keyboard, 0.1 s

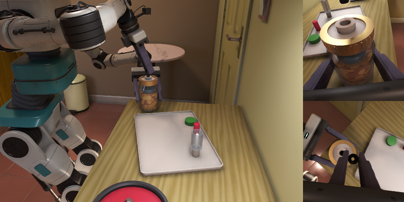R -13 296 894, 36 92 16, 42 0 -91, 23. L -15 432 911, 10 47 -88, -99 0 -11, 83. Camera 481, 0 44 90, 100 1 0

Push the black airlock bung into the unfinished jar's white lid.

R> w8 q1 x23 L> x2
